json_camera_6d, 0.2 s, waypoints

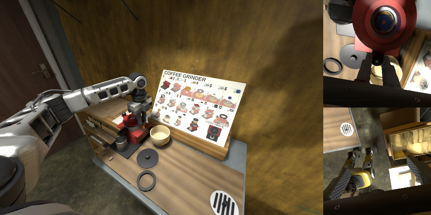R 372 9 0, 0 84 54, 86 27 -43, 110. L -98 66 602, 0 84 54, 59 -44 68, 19. Base. Camera 549, 0 -84 -54
{"right": {"position": [0.372, 0.009, 0.000], "rotation": [0.506, -0.467, 0.725, 0.863, 0.274, -0.425], "gripper": 0.110}, "left": {"position": [-0.098, 0.066, 0.602], "rotation": [-0.811, -0.318, 0.492, 0.586, -0.437, 0.683], "gripper": 0.019}, "base": [0.000, 0.000, 0.000]}

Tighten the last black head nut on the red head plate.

{"right": {"position": [0.372, 0.009, 0.000], "rotation": [0.506, -0.467, 0.725, 0.863, 0.274, -0.425], "gripper": 0.110}, "left": {"position": [-0.098, 0.066, 0.602], "rotation": [-0.464, -0.481, 0.744, 0.886, -0.249, 0.392], "gripper": 0.012}, "base": [0.000, 0.000, 0.000]}
